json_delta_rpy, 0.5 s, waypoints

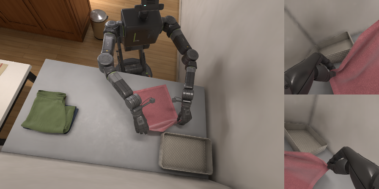R 793 -159 175, 20 19 -96, 98 3 21, 0, tips 17 44 125, 22 53 126, 8 50 126, -12 47 122, -27 49 110. L 792 106 78, 19 -18 -96, -98 3 -20, 1, tips 14 -39 125, 21 -56 127, 8 -54 127, -12 -47 121, -28 -49 109. Base. Camera 873 -311 1039, -33 20 -92, 25 96 12

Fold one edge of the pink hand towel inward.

{"right": {"position": {"x": -40.8, "y": 7.8, "z": -10.4}, "rotation": {"roll": 0.0, "pitch": 0.1, "yaw": 0.0}, "thumb": {"thumb_x": 3.6, "thumb_y": 39.9, "thumb_z": -23.9}, "index": {"index_x": -3.7, "index_y": -25.3, "index_z": -12.1}, "middle": {"middle_x": -2.9, "middle_y": -11.8, "middle_z": -6.9}, "ring": {"ring_x": 0.0, "ring_y": 0.5, "ring_z": 0.0}, "little": {"little_x": 0.1, "little_y": 0.0, "little_z": 0.0}}, "left": {"position": {"x": -20.2, "y": 7.5, "z": -4.9}, "rotation": {"roll": 0.1, "pitch": -0.1, "yaw": 0.1}, "grip": 0.00, "thumb": {"thumb_x": 6.7, "thumb_y": -42.9, "thumb_z": -24.4}, "index": {"index_x": -1.3, "index_y": 25.4, "index_z": -12.0}, "middle": {"middle_x": -3.4, "middle_y": 15.2, "middle_z": -8.5}, "ring": {"ring_x": 0.0, "ring_y": 0.2, "ring_z": -0.1}, "little": {"little_x": -0.1, "little_y": -0.3, "little_z": 0.0}}, "base": {"forward": 0.1, "left": 0.0, "turn_left": 0.0}}
